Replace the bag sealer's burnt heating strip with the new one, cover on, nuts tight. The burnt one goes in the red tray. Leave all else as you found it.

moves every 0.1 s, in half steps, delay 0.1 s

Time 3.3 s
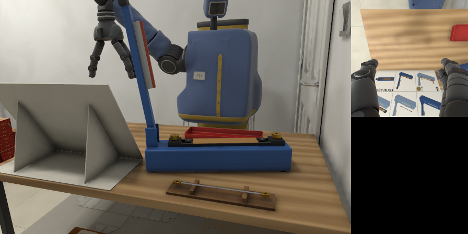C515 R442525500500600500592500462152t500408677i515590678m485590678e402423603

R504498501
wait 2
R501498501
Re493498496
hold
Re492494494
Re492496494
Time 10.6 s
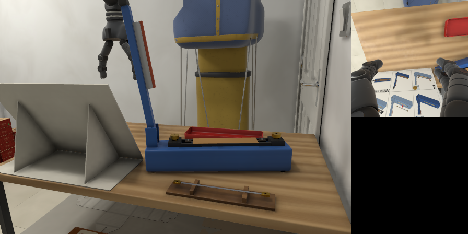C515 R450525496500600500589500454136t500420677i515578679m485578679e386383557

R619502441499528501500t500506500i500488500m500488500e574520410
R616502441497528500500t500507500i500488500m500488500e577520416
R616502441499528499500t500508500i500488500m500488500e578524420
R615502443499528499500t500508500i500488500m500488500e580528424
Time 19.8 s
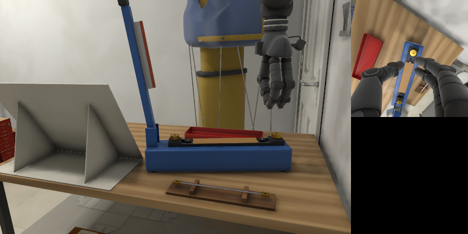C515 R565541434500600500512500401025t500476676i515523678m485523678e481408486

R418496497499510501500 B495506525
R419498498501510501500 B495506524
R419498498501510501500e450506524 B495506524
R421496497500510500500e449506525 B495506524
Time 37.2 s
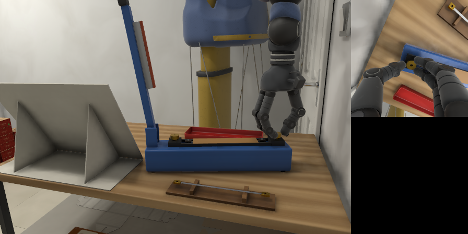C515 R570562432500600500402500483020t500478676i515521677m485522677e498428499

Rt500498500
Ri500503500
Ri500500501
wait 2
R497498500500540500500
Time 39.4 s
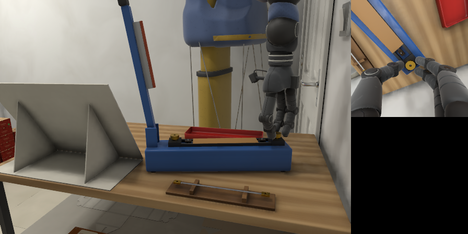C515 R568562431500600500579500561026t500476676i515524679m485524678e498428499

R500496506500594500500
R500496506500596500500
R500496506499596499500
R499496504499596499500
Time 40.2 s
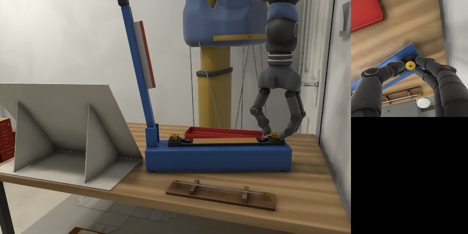C515 R568562432500600500571500429026t500476676i515524679m485524678e497428499

R501496504500578500500t500504500
R501496504500552500500t500504500i500495500m500496500
R500496503500526500500t500504500i500496500m500496500
R500496503500504500500t500499500i500501500m500496500
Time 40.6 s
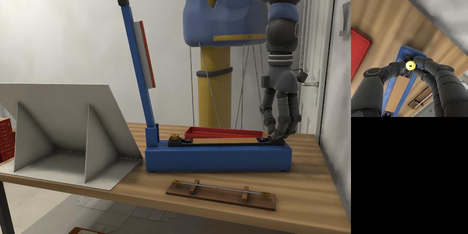C515 R569562432500600501522501403017t500480676i515518678m485520678e497428499

R500496503499486499500t500502499i500499499m500499499
R497496503499456499500t500507497i500495498m500496498
R497496503500428500500t500510496i500493498m500496498
R499496501500412500500
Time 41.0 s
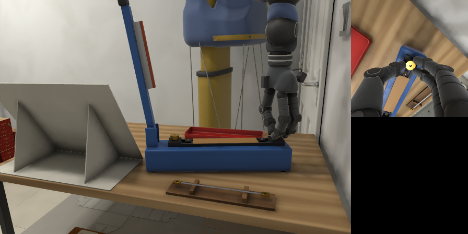C515 R569562432501600500534500406015t500481676i515518678m485518677e497428500

R499496501500408500500t500510496i500492497m500494498
R499494501500406500500t500511496i500491497m500493498
R500496500500404500500
R501496501500404500500t500511496
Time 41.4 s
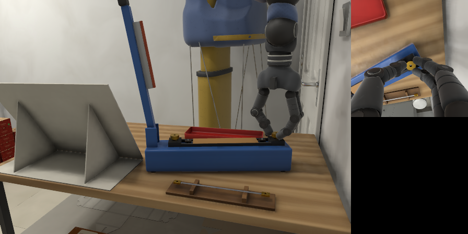C515 R568562432500600501586500449013t500482676i515517678m485517677e497428500

R501494501500406500500
R501496501500406500500
R501496501500404500500
R501494501499404499500
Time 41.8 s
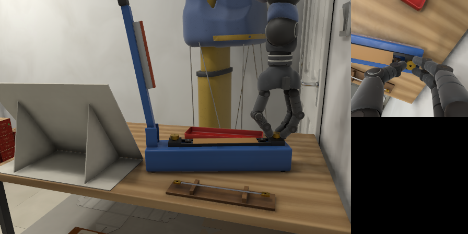C515 R568562431500600501598500518012t500482676i515517677m485517677e498428499

R501494501499404499500
R503496503500404500500
R503496503499406501500
R503496503500406500500
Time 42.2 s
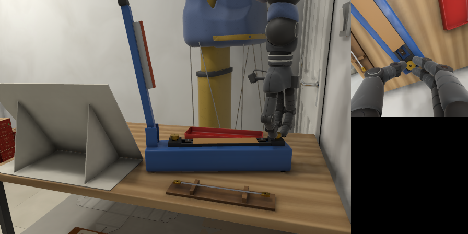C515 R568562431500600501562499579012t500482676i515517678m485517677e498428499

R501494504500404500500
R501494504500404500500
R503496506500406500500
R503496506500406500500
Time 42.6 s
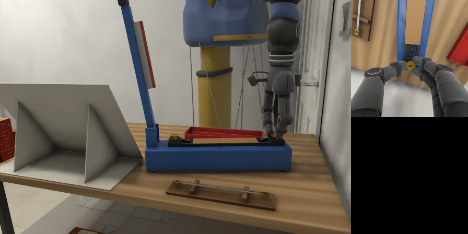C515 R569562430500600501494499600012t500482676i515517678m485517677e498428499

R503494506499404499500
R501494507499404499500
R500496506500406500500
R500496506500406500500
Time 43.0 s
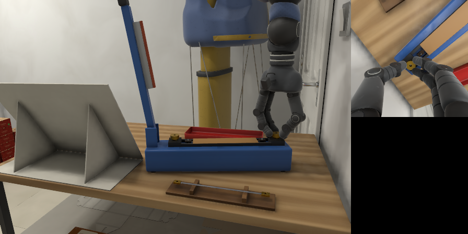C515 R569562431500600500430500571012t500482676i515517678m485517677e498428499

R500494506500406500500
R500494506500412500500
R500496506500422500500t500509497i500493498m500495498
R499496504500446500500t500503499i500498499m500498499
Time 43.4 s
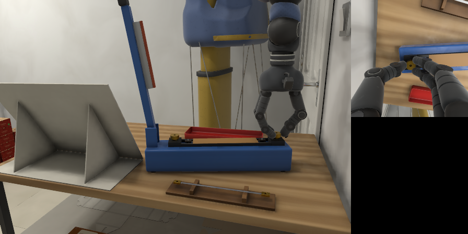C515 R570562431500600500400500510012t500482676i515517678m485517677e498428499

R499494504500472500500t500499500i500501500m500501500
Rt500498500i500502500m500502500
Rt500497500i500503500m500503500
R500496503500500500500t500497500i500503500m500504500
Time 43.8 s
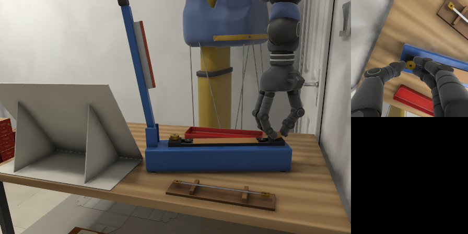C515 R570562431500600500401500483016t500480676i515519678m485518678e498428499

hold
Rt500498500i500502500
Rt500498500i500502500
Rm500501500
hold
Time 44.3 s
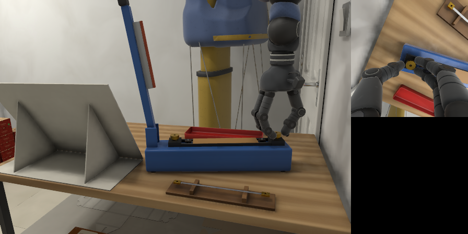C515 R570562431500600500401500483024t500476676i515523678m485522678e498428499

Ri500501500
hold
R499496504500506500500
R499498501500540500500
R500498500500576500500
R499498501500592500500
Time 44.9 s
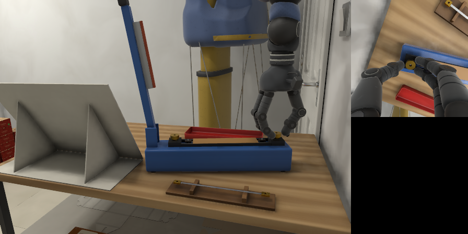C515 R570562431500600500400500496025t500476676i515523678m485523678e498428499

R499496501499596501500
R499496501499596501500
R500496503500596500500
R499496501500596500500
